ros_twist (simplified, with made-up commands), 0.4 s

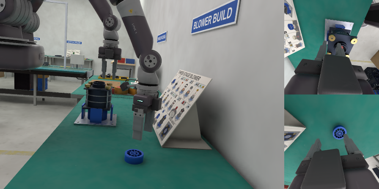R 455 -369 86, -1 0 -100, -71 -70 0, 77. L 416 -31 219, 0 0 -100, -94 35 0, 33. Base. Camera 188 -964 326, 38 91 -18, 92 -37 9

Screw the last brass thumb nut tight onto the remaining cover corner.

right_twist: {linear: {x: 0.000, y: 0.001, z: 0.001}, angular: {x: 0.00, y: 0.00, z: 0.00}}
right_gripper: {position: 0.077}
left_twist: {linear: {x: -0.007, y: -0.015, z: 0.000}, angular: {x: 0.00, y: 0.00, z: 0.02}}
left_gripper: {position: 0.033}
cmd_vel: {linear: {x: 0.000, y: 0.000}, angular: {z: 0.000}}
